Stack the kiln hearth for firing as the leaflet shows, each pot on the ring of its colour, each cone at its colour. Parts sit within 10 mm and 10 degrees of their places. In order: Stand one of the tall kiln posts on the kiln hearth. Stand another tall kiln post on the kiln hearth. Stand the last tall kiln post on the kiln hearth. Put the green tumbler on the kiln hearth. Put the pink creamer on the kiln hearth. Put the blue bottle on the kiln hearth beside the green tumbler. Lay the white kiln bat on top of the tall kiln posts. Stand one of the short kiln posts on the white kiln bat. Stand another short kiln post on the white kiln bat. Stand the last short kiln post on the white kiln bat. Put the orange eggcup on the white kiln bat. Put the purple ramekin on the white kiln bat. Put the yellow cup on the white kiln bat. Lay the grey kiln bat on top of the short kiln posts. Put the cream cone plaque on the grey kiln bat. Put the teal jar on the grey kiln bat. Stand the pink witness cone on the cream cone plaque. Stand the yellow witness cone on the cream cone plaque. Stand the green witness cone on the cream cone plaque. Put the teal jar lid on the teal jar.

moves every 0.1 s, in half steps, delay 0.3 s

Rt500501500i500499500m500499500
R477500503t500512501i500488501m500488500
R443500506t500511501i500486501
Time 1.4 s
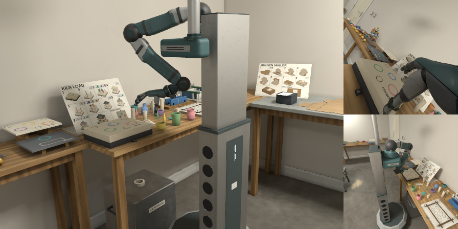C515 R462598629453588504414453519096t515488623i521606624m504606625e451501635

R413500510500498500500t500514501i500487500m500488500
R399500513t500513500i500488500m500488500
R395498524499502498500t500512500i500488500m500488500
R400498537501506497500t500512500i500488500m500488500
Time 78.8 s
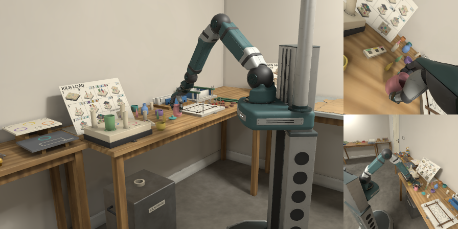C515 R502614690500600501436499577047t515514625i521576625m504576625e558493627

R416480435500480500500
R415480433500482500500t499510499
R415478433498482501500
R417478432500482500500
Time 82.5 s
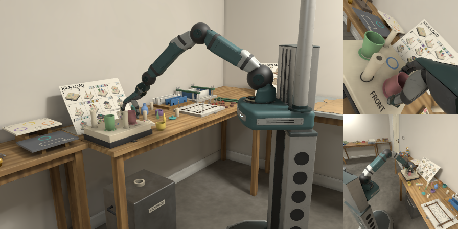C515 R440609643500600498409501542068t515505625i521588625m504588625e533504608

R556450553498514501500
R572482567498518501500
R578502575499522503500
R579506577499522503500
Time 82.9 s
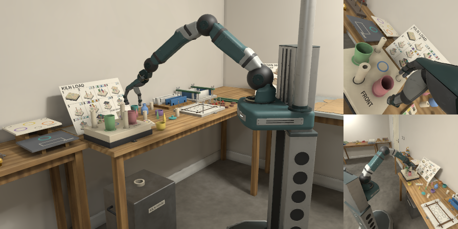C515 R445592648499600498411500546068t515505625i521588625m504588625e540495606

R581506576499522503500
R582506578499522503500
R582506578499522503500
R582506578499524503500
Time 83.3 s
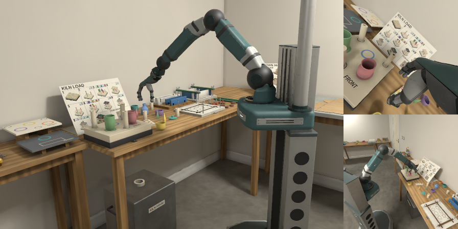C515 R462592663496600497420499560068t515505625i521588625m504588625e549490610

R582506578499522503500
R582506578501522502500
R582506578501524502500
R584506578499524503500
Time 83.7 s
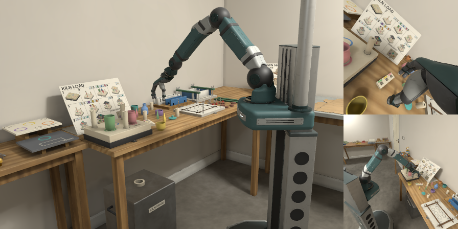C515 R479593679493600497432497573068t515505625i521588625m504588625e556487615

R584506578501524502500
R583506577501522502500
R581506576501522502500
R581506576502524504500
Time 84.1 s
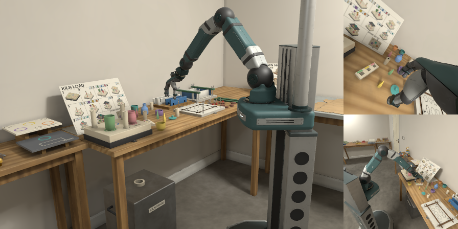C515 R497594696491600498446496584068t515505625i521588625m504588625e562487621

R583506577502524504500
R583506577501522502500
R583504575501522502500
R584506574501522502500
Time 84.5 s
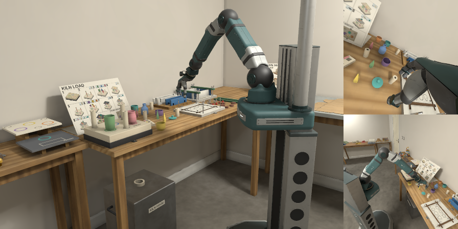C515 R514596712488599501462495592068t515505625i521588625m504588625e568489627

R584506574501520502500
R583506575502520504500
R583506575504520503500
R584506574504520503500
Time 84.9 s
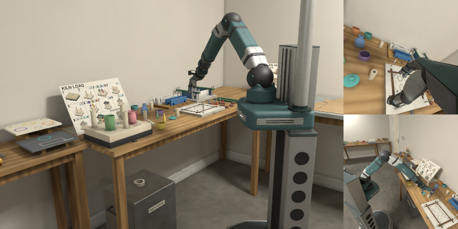C515 R532597729486599503478494597068t515505625i521588625m504588625e574492634

R582506573502520504500
R582506573501518502500
R582506573503516501500
R578504570504516503500
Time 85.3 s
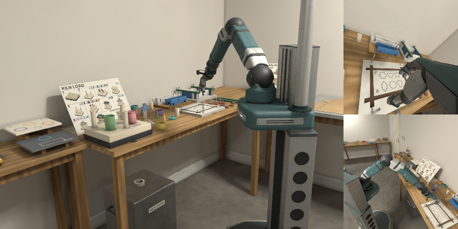C515 R549598745485599506493493599068t515505625i521588625m504588625e580498642

R564502555504514503500
R546502537501510502500
R524500521
R510502506
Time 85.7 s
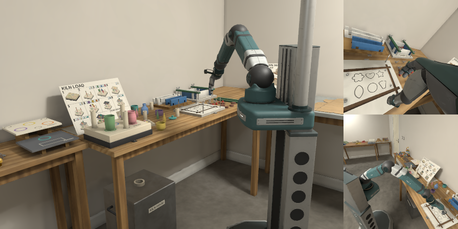C515 R566599761484598509506492599068t515505625i521588625m504588625e586506650

hold
hold
B500500501
B500500509
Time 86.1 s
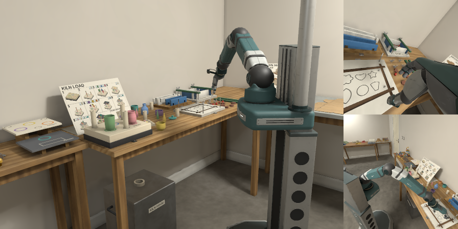C515 R570600764484598510509492599068t515505625i521588625m504588625e588510653

B500500525
R497498499 B500500542
R497498499 B500500555
R497500499 B500500563
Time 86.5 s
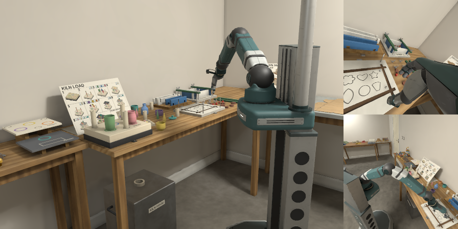C515 R567600764483598509507492599068t515505625i521588625m504588625e588510653

B500500565
B500500562
B501500554
B501500541
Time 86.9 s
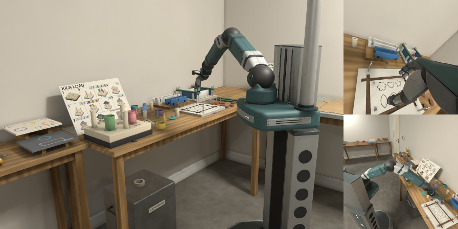C515 R535600753482598506490492599068t515505625i521588625m504588625e577510648

R500500500 B501500526
R503500501 B502500509
R504500503 B508500498
B518500494
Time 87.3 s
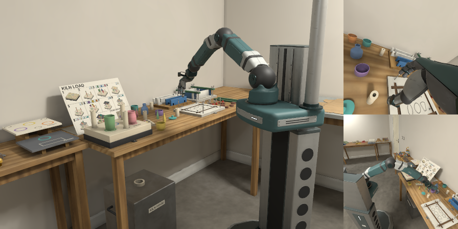C515 R510600739481598504475492596068t515505625i521588625m504588625e566510641

B528500495
B538500497
B546500495
B553500492
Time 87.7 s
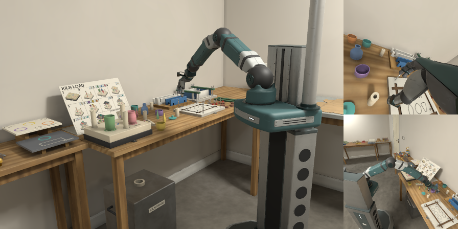C515 R510600741481598504477492597068t515505625i521588625m504588625e563510641

B558501489
B563501486
B566500483
B566500481
